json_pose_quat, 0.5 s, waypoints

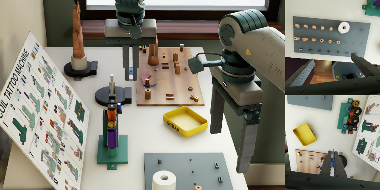R 644 -194 160, -5 -18 -98, 97 -23 -1, 9. L 528 196 177, 0 0 -100, 0 -100 0, 128. Base. Camera 914 925 767, -23 -83 -50, -97 25 1
{"right": {"position": [0.644, -0.194, 0.160], "rotation": [0.054, 0.781, 0.617, -0.076], "gripper": 0.009}, "left": {"position": [0.528, 0.196, 0.177], "rotation": [0.001, -1.000, -0.001, 0.001], "gripper": 0.128}, "base": [0.000, 0.000, 0.000]}

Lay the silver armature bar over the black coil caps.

{"right": {"position": [0.714, -0.094, 0.194], "rotation": [0.058, 0.781, 0.618, -0.071], "gripper": 0.006}, "left": {"position": [0.527, 0.195, 0.178], "rotation": [0.000, -1.000, -0.001, 0.001]}}
